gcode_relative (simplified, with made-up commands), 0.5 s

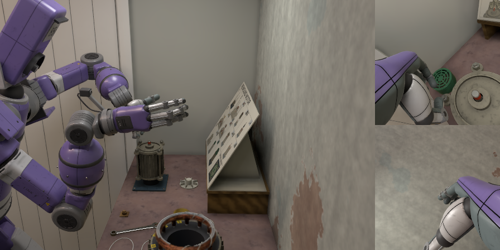R 544 -237 490, 83 53 18, 52 -85 10, 96, tips 15 -12 123, 21 106 124, 4 106 125, -13 107 122. L 437 278 186, 0 0 -100, -39 -92 0, 11, tips 18 -28 107, 17 -65 108, 7 -44 74, -10 -40 66. Base. Camera 525 -1099 747, 7 93 -35, 100 -8 0

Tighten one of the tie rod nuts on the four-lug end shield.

T2 G91 G1 X-0.9 Y1.0 Z-15.7 A0.2 B0.1 C0.2 S10.8
